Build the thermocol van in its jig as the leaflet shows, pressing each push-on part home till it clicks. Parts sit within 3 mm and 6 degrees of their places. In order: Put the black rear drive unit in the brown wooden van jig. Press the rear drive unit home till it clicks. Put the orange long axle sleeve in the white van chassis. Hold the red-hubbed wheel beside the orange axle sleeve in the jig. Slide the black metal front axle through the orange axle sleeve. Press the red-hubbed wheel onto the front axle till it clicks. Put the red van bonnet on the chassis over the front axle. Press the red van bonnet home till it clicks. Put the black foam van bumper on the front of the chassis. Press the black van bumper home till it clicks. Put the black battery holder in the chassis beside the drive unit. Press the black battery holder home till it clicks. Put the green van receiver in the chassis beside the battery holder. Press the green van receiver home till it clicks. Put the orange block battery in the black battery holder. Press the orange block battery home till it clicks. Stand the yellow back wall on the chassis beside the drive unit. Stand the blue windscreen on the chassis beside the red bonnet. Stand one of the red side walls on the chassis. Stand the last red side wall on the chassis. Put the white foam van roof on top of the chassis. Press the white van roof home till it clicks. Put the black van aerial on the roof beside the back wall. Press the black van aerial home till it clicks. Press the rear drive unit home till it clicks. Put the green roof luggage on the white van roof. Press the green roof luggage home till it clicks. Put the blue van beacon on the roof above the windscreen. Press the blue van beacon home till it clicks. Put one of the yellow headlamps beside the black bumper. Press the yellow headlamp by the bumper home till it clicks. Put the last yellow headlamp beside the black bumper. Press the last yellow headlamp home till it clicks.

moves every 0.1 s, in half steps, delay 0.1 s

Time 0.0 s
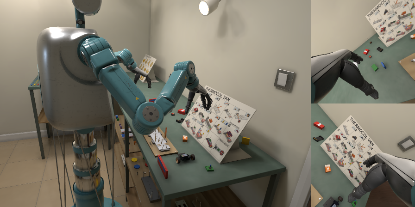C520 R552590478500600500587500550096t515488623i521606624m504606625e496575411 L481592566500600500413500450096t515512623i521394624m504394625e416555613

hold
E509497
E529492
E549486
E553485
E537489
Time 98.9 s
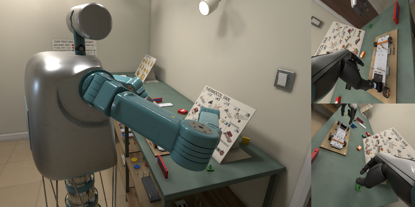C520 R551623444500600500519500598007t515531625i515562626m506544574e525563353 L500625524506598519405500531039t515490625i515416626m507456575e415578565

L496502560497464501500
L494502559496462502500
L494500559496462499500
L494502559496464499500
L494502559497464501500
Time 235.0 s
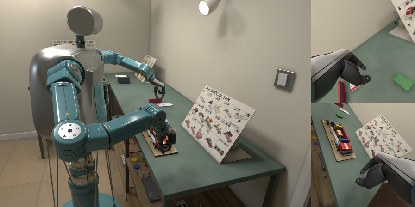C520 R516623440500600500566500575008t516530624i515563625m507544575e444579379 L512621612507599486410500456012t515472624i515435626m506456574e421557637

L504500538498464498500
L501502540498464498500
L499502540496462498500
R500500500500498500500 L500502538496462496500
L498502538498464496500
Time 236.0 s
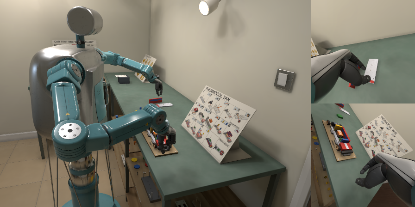C520 R516623440500600500565500576008t516530624i515563625m507544575e444579379 L512622633522597490459500409012t515472624i515435626m506456574e422559636

L490506535498462496500
L488506535500462496500
L484508535500464496500e508500499
L482508533500464496500
L482510533500462496500
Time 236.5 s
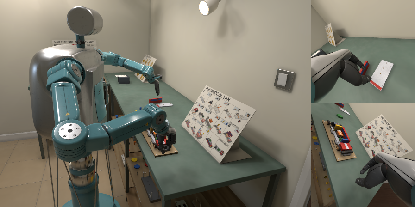C520 R516623440500600500565500576008t516530624i515563625m507544575e444579379 L508624643528596498493500400012t515472624i515435626m506456574e424560636

L480512531500462496500
L480514529500462496500
L480518527500464496500
L480520527502464496500
L484522527502462496500
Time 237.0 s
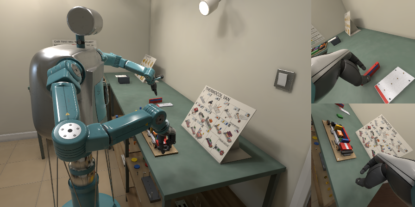C520 R516623440500600500565500576008t516530624i515563625m507544575e444579379 L503628651531595508527500404012t515472624i515435626m506456574e426563635

L489524521502466496500
L493520516502474498500
L495514510502484498500
hold
L500502500500498500500
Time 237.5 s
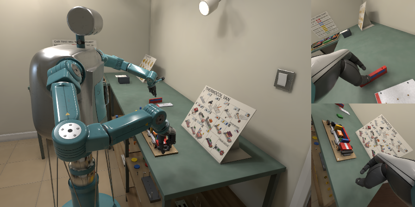C520 R516623440500600500565500576008t516530624i515563625m507544575e444579379 L501632655531594516546500411012t515472624i515435626m506456574e429566633

hold
hold
hold
L506514504
L510528507500498500500
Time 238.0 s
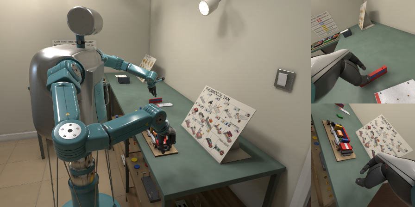C520 R516623440500600500565500576008t516530624i515563625m507544575e444579379 L502633656531594516547500412012t515472624i515435626m506456574e430567633

L512536507
L512534505
L510528505
L506520504
L502512502
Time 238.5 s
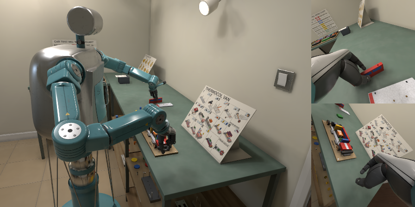C520 R516623440500600500565500576008t516530624i515563625m507544575e444579379 L505641657530594516548500412012t515472624i515435626m506456574e434572630

L500504500
hold
hold
Lt500497500i500504500
Lt500495500i500506500
hold
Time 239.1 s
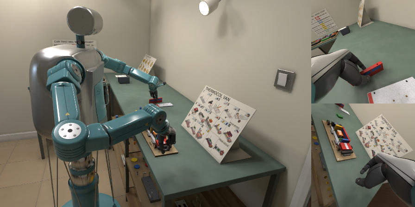C520 R516623440500600500565500576008t516530624i515563625m507544575e444579379 L505642657530594516547500412007t515469624i515439626m506456574e434572630

Lt501496500i501506500
Lt500496500i501506500
Lt500496500i501506500
Lt500496500i501507499
Lt500498499i500505498
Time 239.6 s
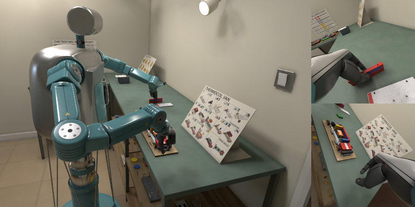C520 R516623440500600500565500576008t516530624i515563625m507544575e444579379 L504642657530594516547500412001t515466625i516444626m506456574e434572630

Lt501494498i501508497m500500498
Lt501489496i502510496m500500497
L500498500
L500484500t501489497i502510497m500500497
L500464500m500500497e493476510
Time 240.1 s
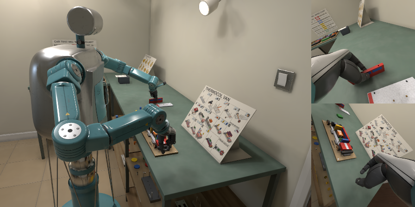C520 R516623440500600500565500576008t516530624i515563625m507544575e444579379 L505641657530594516547500412000t515464624i517446625m506456571e434571630

L500436500i501510496m500500497
L500418500
L500430500m500500497
L500452500
L500478500
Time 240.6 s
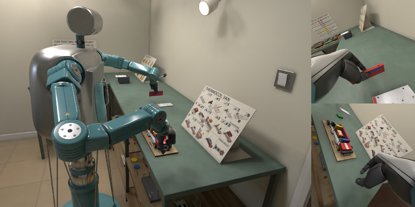C520 R516623440500600500565500576008t516530624i515563625m507544575e444579379 L504624657530594516547500412000t515464624i516446625m506456567e431564633

Lt502491497m500500497
L500500500
hold
Lm500499498 B500500499
B498500492
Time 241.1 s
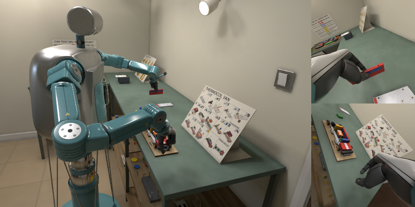C520 R516623440500600500565500576008t516530624i515563625m507544575e444579379 L505623657530594516547500412000t515464624i516447625m506456564e431564633

B495501480
B492502466
R498500500 B489502453
B486502442
B484503435
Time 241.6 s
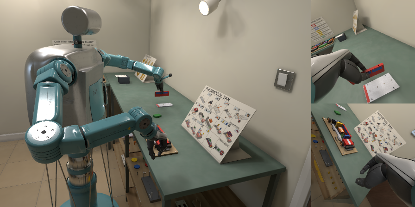C520 R501623425500600500576500565008t516530624i515563625m507544575e420579375 L521623641532594511534500406000t515464624i516447625m506455563e445564628

B483503431
B483503429
B484503431
B485503436
B487503444
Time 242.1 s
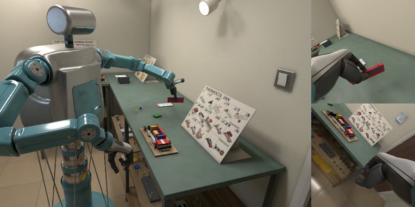C520 R468623403500600500590500543008t516530624i515563625m507544575e377579376 L544623606534594503508500400000t515464624i516447625m506455563e468564614

B489502454
B492502466
B495501480
B498500493
hold
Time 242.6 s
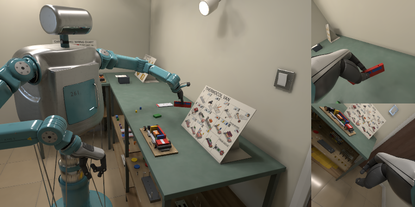C520 R452623397500600500594500533008t516530624i515563625m507544575e359579380 L551623590534594499497500400000t515464624i516447625m506455563e476564606

hold
hold
hold
L488496479500508500500
L473492455500518500500
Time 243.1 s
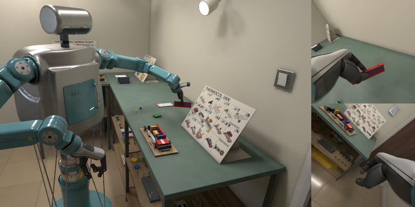C520 R452623397500600500594500533008t516530624i515563625m507544575e359579380 L550623589534594498495500400000t515464624i516447625m506455563e475564607

L462490432500528500500
L454490420500534500500
L451492415500536500500
L450494413500536500500
L450494413500536500500
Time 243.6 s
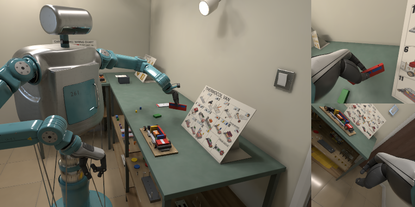C520 R452623397500600500594500533008t516530624i515563625m507544575e359579380 L538620567533594488465501406000t515464624i516447625m506455563e474563609

L450494413499536503500
L450496413499534503500e513508485
L452496412500534500500
L452496412500536500500
L450498413498536501500
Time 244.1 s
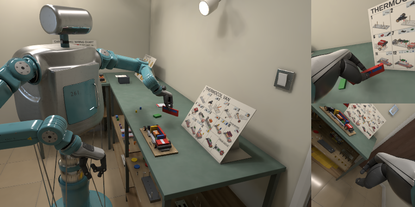C520 R452623397500600500594500533008t516530624i515563625m507544575e359579380 L524619543527594479437501423000t515464624i516447625m506455563e477567604

L450500413498536501500
L452502412500536500500
L452502412500536500500e524522455
L450504413500536500500
L452506412500536500500
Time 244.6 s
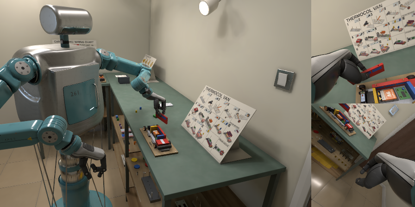C520 R452623397500600500594500533008t516530624i515563625m507544575e359579380 L510619520519594471415501448000t515464624i516447625m506455563e482574593

L454512416500534500500
L463514434498528501500t502490497i501509497
L473514455498520501500e507510474
L487508478
hold
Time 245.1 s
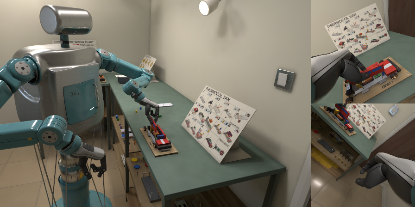C520 R452623397500600500594500533008t516530624i515563625m507544575e359579380 L501622504512594467405501467000t516463624i516446626m506455563e485579583

hold
hold
hold
L500500500502498499500
L502502499504492494500
L502506499503488492500
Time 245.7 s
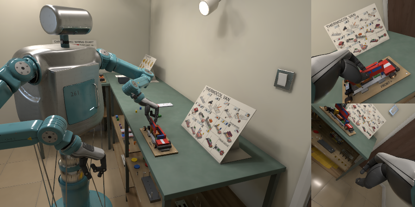C520 R452623397500600500594500533008t516530624i515563625m507544575e359579380 L501622504514594469406503465000t516463624i516446626m506455563e485580582

L500508500
L499508503
L501508502
L500508500
L499506498
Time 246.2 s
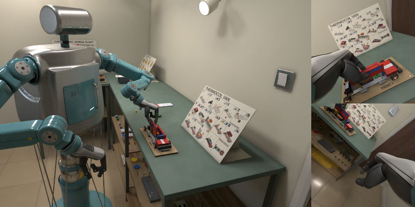C520 R452623397500600500594500533008t516530624i515563625m507544575e359579380 L502624504517594470408505462000t516463624i516446626m506455563e485582580

L500508500
L500508500
L500506500
L500500500
hold
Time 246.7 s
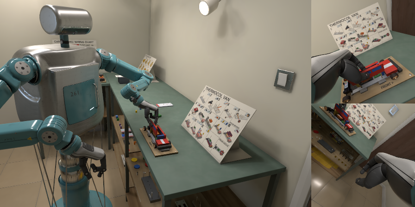C520 R452623397500600500594500533008t516530624i515563625m507544575e359579380 L501625504517594470408505462000t516463624i516446626m506455563e485582581

hold
hold
hold
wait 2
L500502500
L499508498
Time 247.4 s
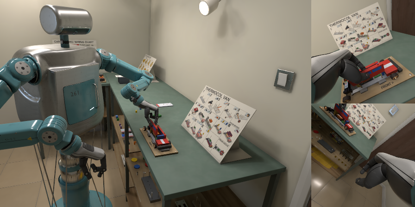C520 R452623397500600500594500533008t516530624i515563625m507544575e359579380 L502625504517594470408505462000t516464624i516445626m506455563e485582581

L499512498
L500512500
L500512500
L500512500
L500512500
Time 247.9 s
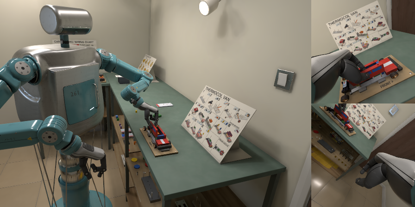C520 R452623397500600500594500533008t516530624i515563625m507544575e359579380 L502628504517594470408505462000t516464624i516445626m506455563e484584580

L500512500
L500512500
L500512500
L500512500
L500512500
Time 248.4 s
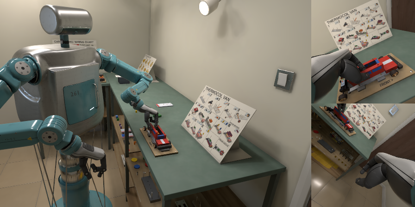C520 R452623397500600500594500533008t516530624i515563625m507544575e359579380 L502632504517594470408505462000t516464624i516445626m506455563e483585581

L500512500
L500512500
L500512500t501490497i502511496
L500512500
L500512500
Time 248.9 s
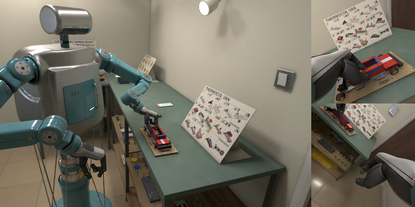C520 R452623397500600500594500533008t516530624i515563625m507544575e359579380 L502635504517594470408505462000t515464624i516445626m506455563e482586581

L500512500
L500508500
hold
hold
Lt500493498i501508497
Lt500498499i500502499
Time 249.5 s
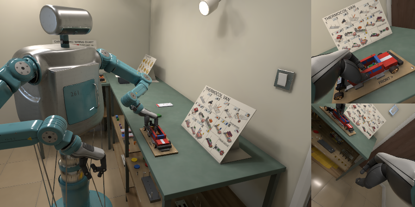C520 R452623397500600500594500533008t516530624i515563625m507544575e359579380 L502637504517594470408505462000t515465624i516445626m506455563e482587580

Lt500501500i500499500
Lt500501500i500499500
Lt500502500i500498500
Lt501502500i500498500
Lt500506500i499492500m500500502
Lt500505500i499494500m500501505
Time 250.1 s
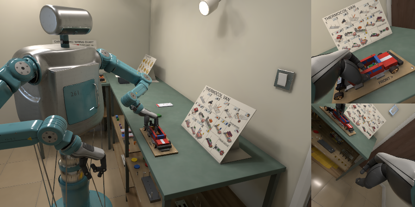C520 R452623397500600500594500533008t516530624i515563625m507544575e359579380 L502637504517594470408505462006t515468624i516441626m506455563e482587580

Lt500502500m500501508
Lt500499500m500501504
Lm500502505
L500496500m500501504
L500492500
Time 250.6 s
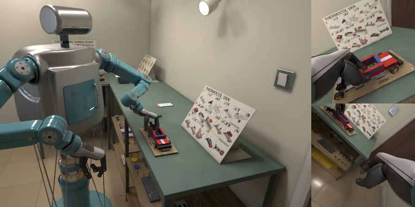C520 R452623397500600500594500533008t516530624i515563625m507544575e359579380 L502636504517594470408505462008t515470624i515436626m506457571e482587580

L500484500
L501482502m500499502
L501488502
hold
L499498498
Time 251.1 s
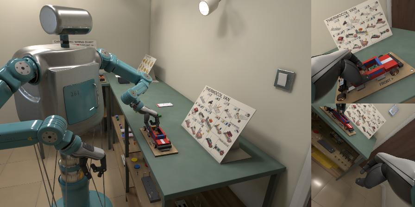C520 R452623397500600500594500533008t516530624i515563625m507544575e359579380 L502633504517594470408505462009t515470624i515436626m506456574e483586581

hold
L500496500t500503500i500498499
L504484504500504500500t500508500i500492499e507484505
L512474512500508500500t500514500i500487500e508470521
L529476528500520500500t500517500i500483500
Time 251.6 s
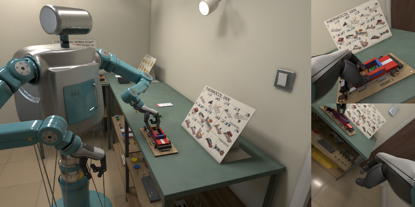C520 R452623396500600500594500533008t516530624i515563625m507544575e359579380 L503630505516594469407505465018t515476624i515430625m506456574e484583583

L546482544501532502500t500518500i500482500
L553490554501538502500t500516500i500485500
L556494555498538501500t500510500
L554496556498538501500
L552496557499538503500
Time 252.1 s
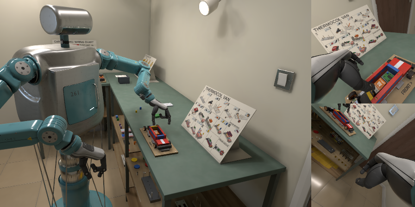C520 R452623397500600500594500533008t516530624i515563625m507544575e359579380 L516627518505594466400504496049t515497624i515410626m506456574e477567604

L552496557501538502500
L551498558500536500500
L547500559498536501500
L545500560499538503500
L542500557500534500500
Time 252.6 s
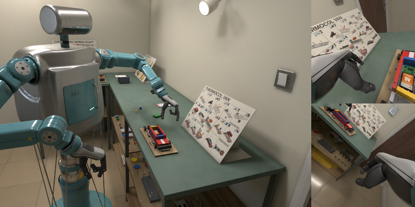C520 R452623397500600500594500533008t516530624i515563625m507544575e359579380 L528627534491594467405502531049t515497624i515410626m506456574e470558613

L535500554500530500500
L527502554500530500500
L523502556500532500500
L516504559501534502500
L507506564501536502500
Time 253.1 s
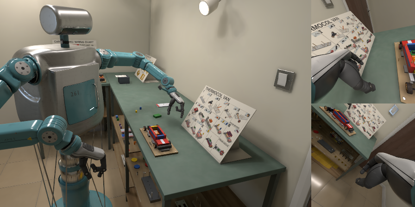C520 R452623397500600500594500533008t516530624i515563625m507544575e359579380 L536628551481594472419501559049t515497624i515410626m506456574e469557614

L495508567500538500500
L482510567500538500500
L471512563500538500500
L465516560500538500500
L460518555501538502500
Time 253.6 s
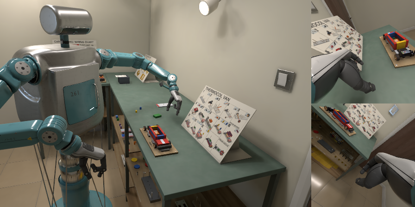C520 R452623397500600500594500533008t516530624i515563625m507544575e359579380 L529631569472594480444501583049t515497624i515410626m506456574e468558614

L459524553501538502500
L464528549503536501500
L478528537503528501500
L490524525501518502500e514510484
hold
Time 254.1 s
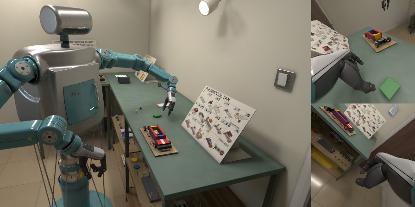C520 R452623397500600500594500533008t516530624i515563625m507544575e359579380 L523638579468594488466501594049t515497624i515410626m506456574e470561612

L502502504
hold
L500500500
B499501500
B497508500
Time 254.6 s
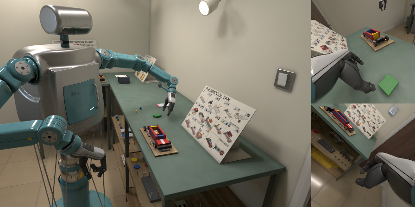C520 R452623397500600500594500533008t516530624i515563625m507544575e359579380 L523638579468594488466500594049t515497624i515410626m506456574e471561612

B493519501
B487531501
B483541501
B480549501
L500500500500502500500 B478555502
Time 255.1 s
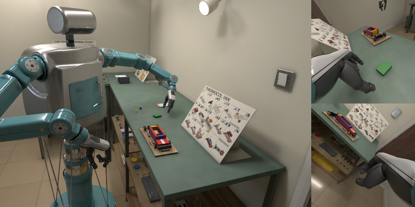C520 R454623416500600500594500533008t516530624i515563625m507544575e361579399 L524637599468594488466500594049t515497624i515410626m506456574e472561632

B477557502
L501502502 B477557501
B478554501
B480549502
B483542502
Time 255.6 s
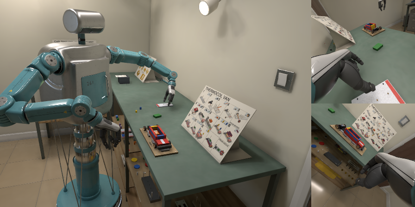C520 R458623450500600500594500534008t516530624i515563625m507544575e365579432 L526638634468594488466500594049t515497624i515410626m506456574e474562665

B486533501
B491522500
B496511500
hold
hold
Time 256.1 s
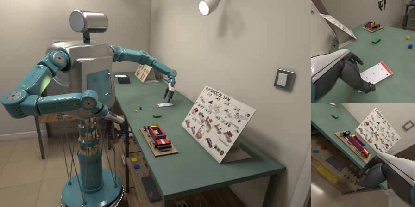C520 R459623462500600500594500534008t516530624i515563625m507544575e366579444 L527638645468594488466500594049t515497624i515410626m506456574e475562677

hold
hold
hold
hold
hold
hold
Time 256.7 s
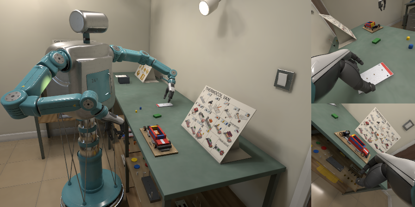C520 R459623462500600500594500534008t516530624i515563625m507544575e366579444 L527638645468594488466500594049t515497624i515410626m506456574e475562677

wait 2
L496516497
L491532495499500498500
L488542493
L486544493
L489534496
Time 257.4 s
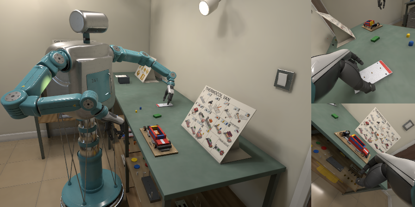C520 R459623462500600500594500534008t516530624i515563625m507544575e366579444 L525644644468594488466501594049t515497624i515410626m506456574e475565676

L492522497
hold
L496512500
hold
hold
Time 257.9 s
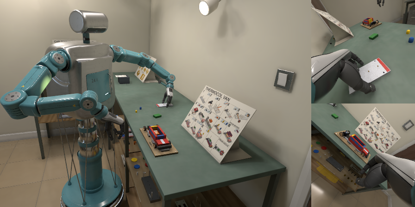C520 R458623461500600500594500534008t516530624i515563625m507544575e366579444 L524647643469594488466500594050t515498624i515410626m506456574e475565675

Lt500496500i499502500
Lt500491500i500508500
Lt500487500i500511500
Li500511500
Lt500486500i500512500
Lt499487500i499506500
Lt499495500i500503500m500500499
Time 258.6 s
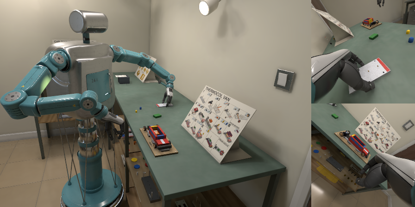C520 R458623462500600500594500534008t516530624i515563625m507544575e366579444 L524647644469594488466501594039t516491624i515418626m506456574e475565676

Lt499492500i500507499m500500497
L498508501i500508499
L497492499t499491500m500500497
L499474494500496500500t499490500i501507500m500500497
L506450466500484500500i501508500m500500497
L509438436498472501500
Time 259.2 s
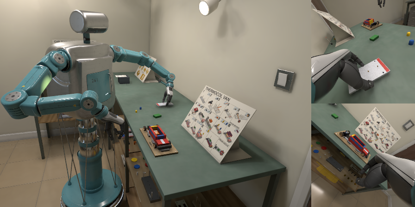C520 R459623462500600500594500534008t516530624i515563625m507544575e366579444 L524642641469594487461500592035t515488625i516420625m506456569e473562678

L514446413498468501500m500500497
L516460404500466500500
L515470397500466500500
L513476396500466500500t501493499m500500497
L509480394498466501500t501491499i500508499
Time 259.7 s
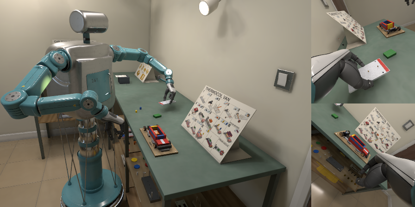C520 R459623462500600500594500534008t516530624i515563625m507544575e366579444 L528632615474594479435499576033t515487625i516422626m506456566e472558680

L507480395497466499500
L505482394499466498500i500509499m500499498e530502475
L501486395500466500500
L496488395500466500500
L494490394500464500500
